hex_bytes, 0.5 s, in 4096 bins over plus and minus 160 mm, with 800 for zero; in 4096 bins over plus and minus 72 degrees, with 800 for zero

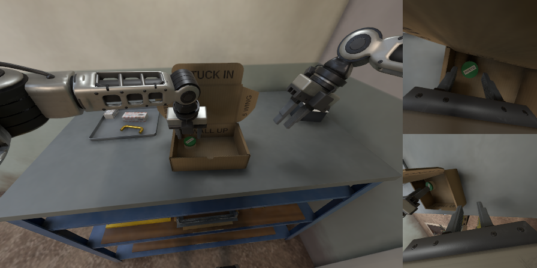R 242 262 342, -42 91 -2, 91 42 4, 32. L -42 345 374, -2 96 28, 100 0 5, 56. Base. Camera 407, 0 67 74, 100 0 0

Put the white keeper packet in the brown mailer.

800800800800800800B5776039D5A07F2872814873800800800
